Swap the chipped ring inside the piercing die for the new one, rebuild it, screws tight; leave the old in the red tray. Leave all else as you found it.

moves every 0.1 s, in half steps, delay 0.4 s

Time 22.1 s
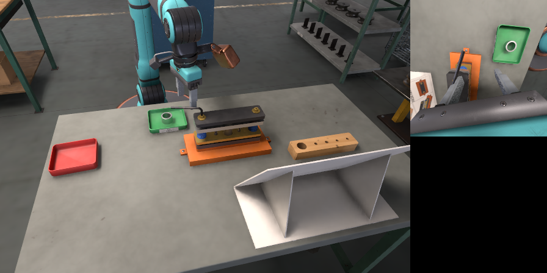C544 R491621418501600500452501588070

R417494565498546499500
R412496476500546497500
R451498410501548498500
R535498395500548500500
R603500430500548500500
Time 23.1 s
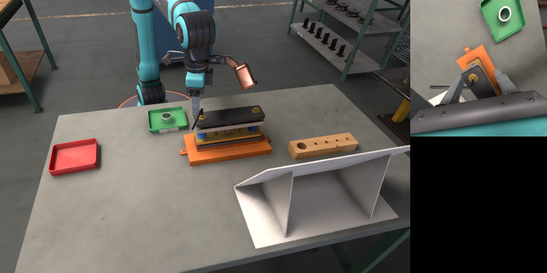C544 R502620412500600501512499599070

R427498423500546500500
R505498388500546500500
R578500398500546500500
R617498475500548500500
R609496552500546500500
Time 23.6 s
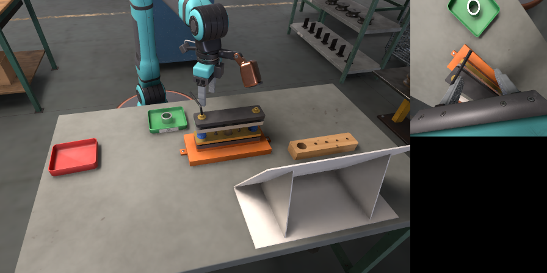C544 R505620424500600500541500591070

R534494598500546500500
R455492594498546499500
R407494522498548499500
R404496443500548500500
R471500387500548500500
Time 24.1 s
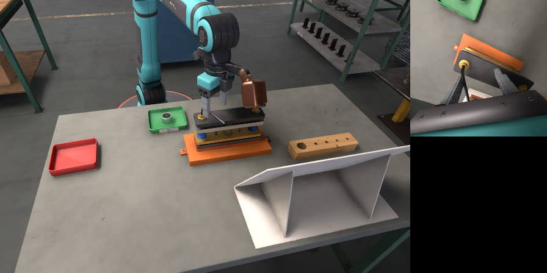C544 R515621411500600500567500574070

R544500379502546501500
R601498442500546500500
R612498518499546502500
R554494581499546502500
R480492599498546499500
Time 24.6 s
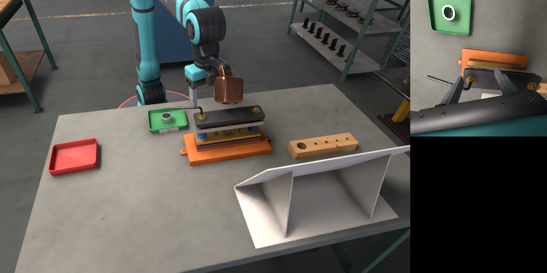C544 R505620414501600500587500550069

R414494544498546499500
R386496472500546497500
R423498409500544500500
R476500381502540501500
R524498399502530501500
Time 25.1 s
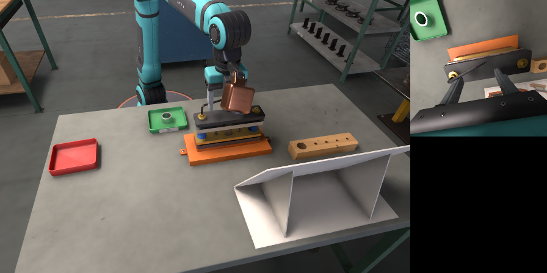C544 R518620414499600500598501522070

R538498435499522502500
R502496501
R458492551
R445492563
R458492545
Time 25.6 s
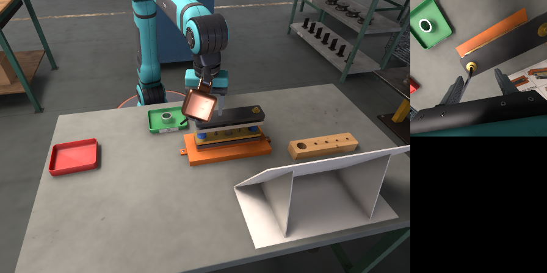C544 R507620402500600500600500494070

hold
R493500505502500501500
R496498505
hold
R497496503500500500460
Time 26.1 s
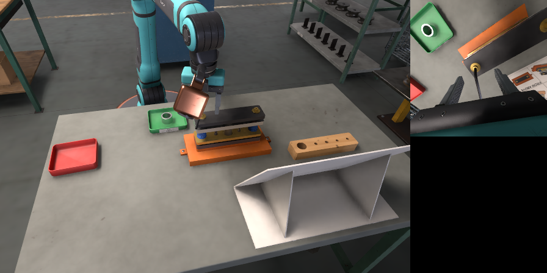C544 R503619406500600499599499488070

R499496502500500500460
R499498502500500500460
R499498502500500500460
R497498503500500500476
hold
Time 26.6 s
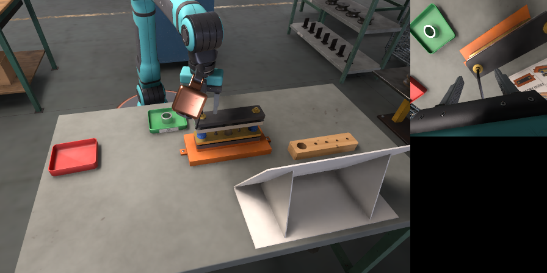C544 R503619407500600500599500488064

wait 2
R497484503
R500468503
R512448505498498499500
R531438511498494499500
R562450517497486500500
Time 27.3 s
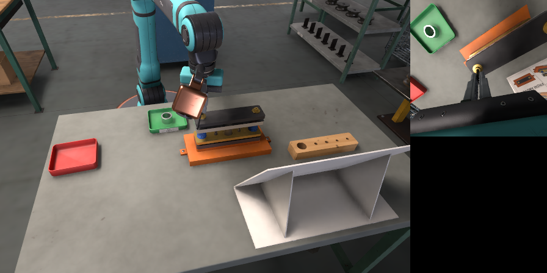C544 R503619406500600500599500488005

R592470522494480500500
R618490529494476500500
R633498531493474499500
R638502533493474499500
R638504533494474498500
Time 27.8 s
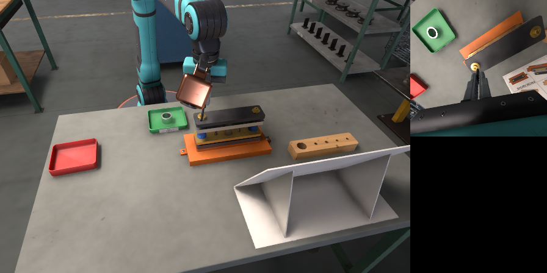C544 R506611407500600499600500491005

R628510532494474498500
R613520529494478498500
R581530520496484499500
R549536514497490497500
R520530507
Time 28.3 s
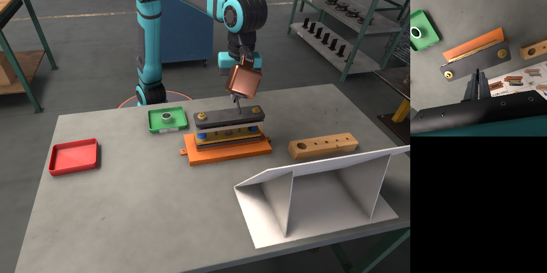C544 R530611412500600495600501507005

hold
R500506503
hold
hold
hold
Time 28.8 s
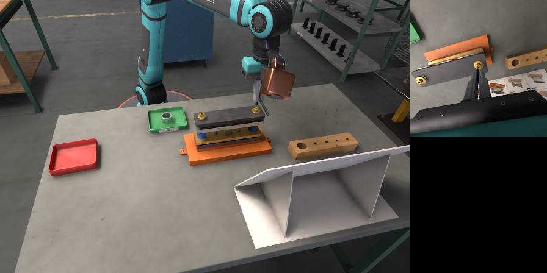C544 R546616416501600493598500518005

hold
R499502502
R500510503
R500514503497500500500
R499514504
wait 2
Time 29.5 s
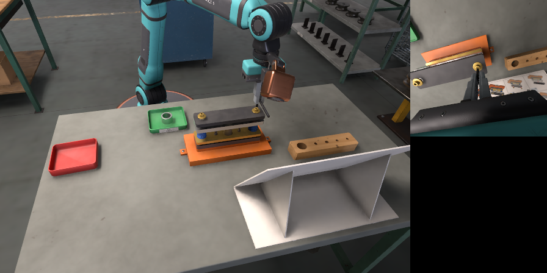C544 R546618416502600492598500518005

R499502502
hold
hold
R499498502501500498540
R499498502501500498540
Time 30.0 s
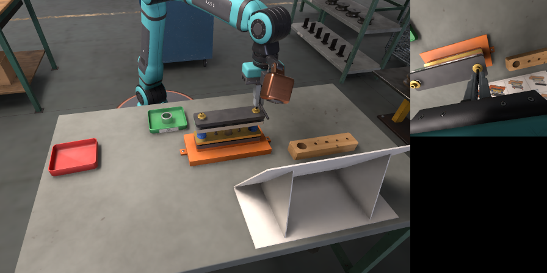C544 R546620416501600491598500518005

R499498502500500500540
R497496503500500500537
hold
hold
hold
hold
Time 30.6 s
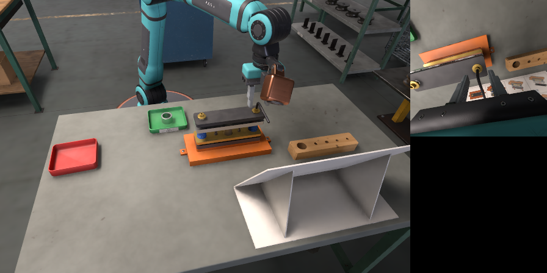C544 R546621416502600492598500518051

R523498470507502501500
R547500443516504503500
R564502436517506502500
R569504454513510501500
R572496494506514500500
R577494530500518500500
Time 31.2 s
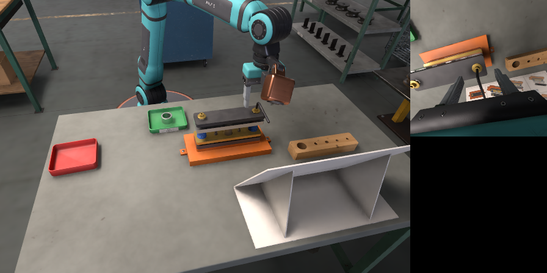C544 R547620415501600493598500518070

R565496572500524500500
R537498604500530500500
R465496605500538500500
R403494575501542498500
R381494494501546498500
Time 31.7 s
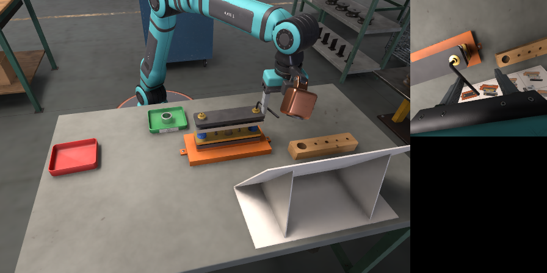C544 R561621410500600500600500510070

R401496419501546498500
R479498381500546500500
R553500387499546502500
R595498461499546502500
R592496540499546502500
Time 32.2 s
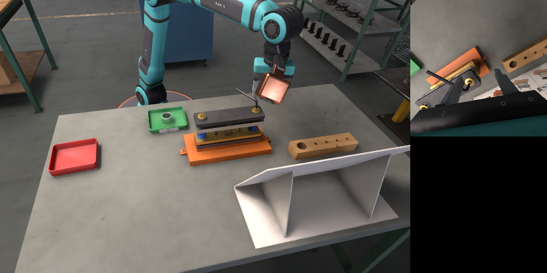C544 R552620422501600500599499485069

R522494591500546500500
R444492595500546500500
R389494528500546500500
R383496451500546500500
R444498393500546500500
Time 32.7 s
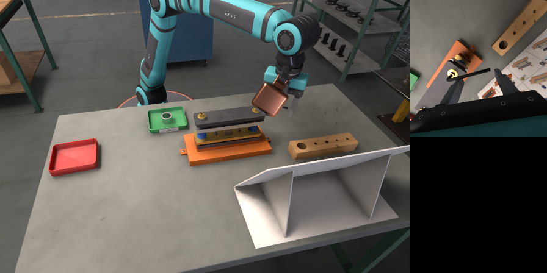C544 R561621410500600500590500455070

R520498380500546500500
R579498439500546500500
R596498515500546500500
R544496583500544500500
R469492608498544499500
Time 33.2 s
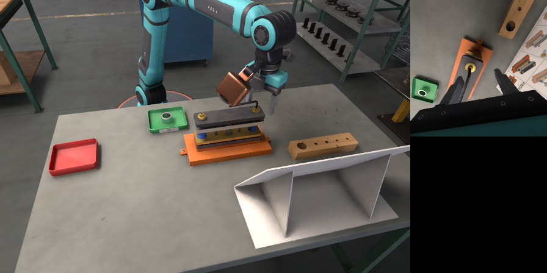C544 R546620409501600500572500431070

R398492560500546500500
R370494488500546500500
R415498415502546501500
R483500382502546501500
R560498422500546500500
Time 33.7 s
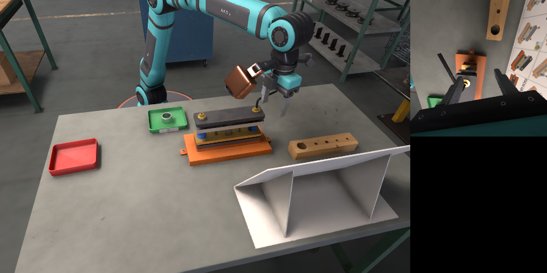C544 R555620414500600500548500412069

R596498491500546500500
R563496571500546500500
R498492615500546500500
R417494587500546500500
R370494527498546499500
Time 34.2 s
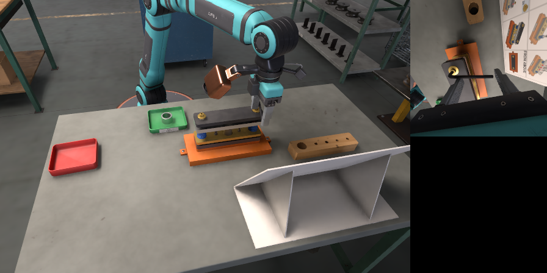C544 R547620401500600500519500402070

R394496445500546500500
R453498396500546500500
R536498412502546501500
R590500467502546501500
R577496554500546500500
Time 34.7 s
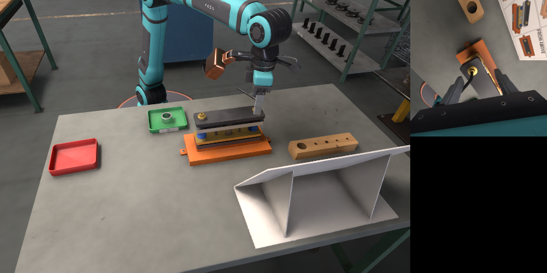C544 R541619413500600499489500401070

R532494615498544499500
R457492616498542499500
R407494583498538499500
R397498533500530500500
R422500501503522500500
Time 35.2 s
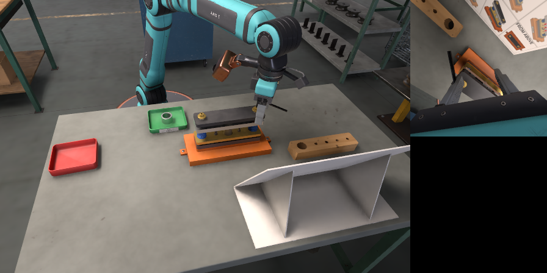C544 R548620405500600500460500409069

R494498500502514501500
R560494513
R578496517
R558494516500500500500
hold
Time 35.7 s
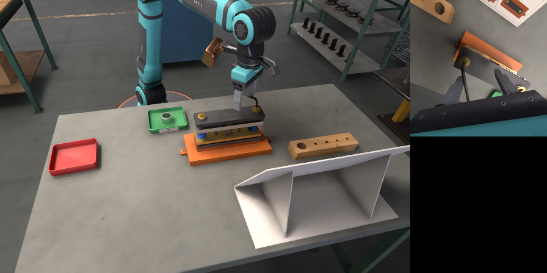C544 R534619417501600500441500420070

hold
hold
hold
R499498502500500500460
R499498502500500500460
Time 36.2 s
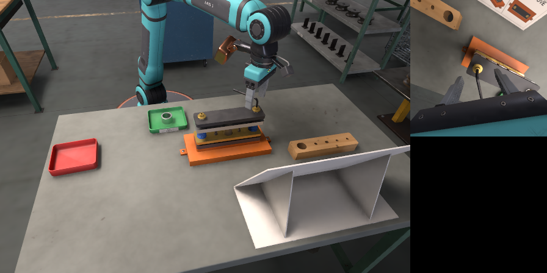C544 R544619419500600500439500421070

R499498502500500500460
R497496503500500500460
R497496503498500499476
hold
hold
R497496503500500500500
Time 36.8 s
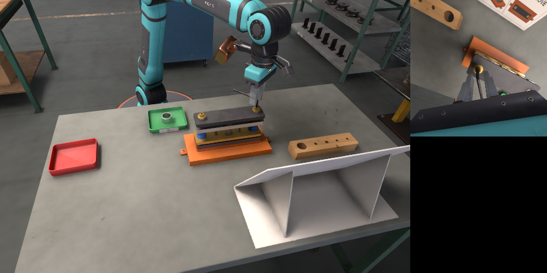C544 R544619419500600500439500421013

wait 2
R497480503
R499464502500494500500
R508456497500470500500
R521462491500440500500
R533482486500408500500
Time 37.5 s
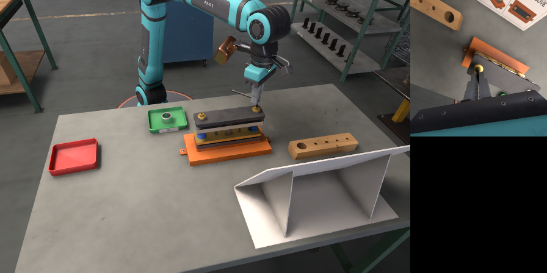C544 R544619419500600500439500421005

R539502486500390500500
R540516484500378500500
R540526484500374500500
R539526483498372499500
R540528484498372499500
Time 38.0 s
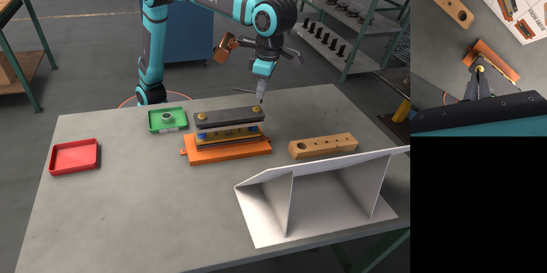C544 R548614417500600500466500406005

R540528484498372499500
R539528486498372499500
R539528486498372499500
R539528486498372499500
R540526484498372499500
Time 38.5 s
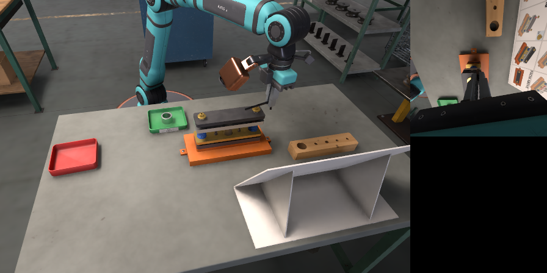C544 R555619414500600501547501412005

R539528483498374499500
R539528483498374499500
R539526483498372499500
R539526486498372499500
R540528484500372500500
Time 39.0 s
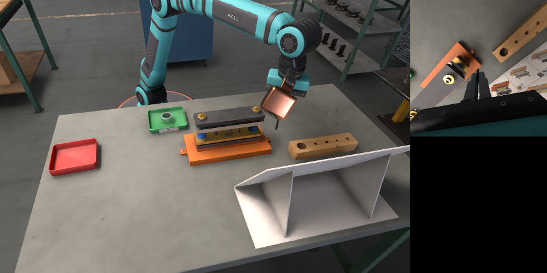C544 R563625411500600500597500476005

R539528486501372498500
R540528484501372498500
R540528484501372498500
R540526484498372499500
R540528484500372500500
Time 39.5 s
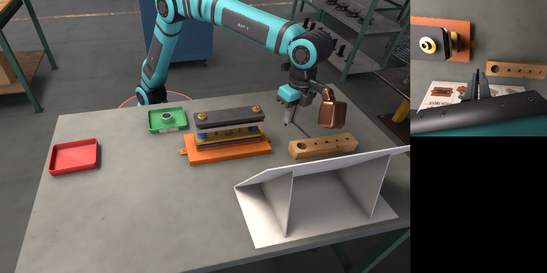C544 R571630407499600500583501556005

R540526484500372500500
R540528484500374500500
R544532483501374498500
R545532481501374498500
R547534483501374498500
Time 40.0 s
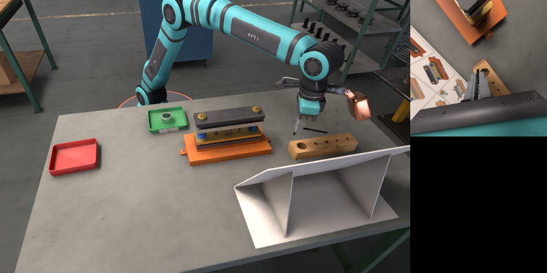C544 R579636404500600500512500599005

R544532483500372500500
R540528484500374500500
R536524486500374500500
R532524488500376500500
R532534488500384500500
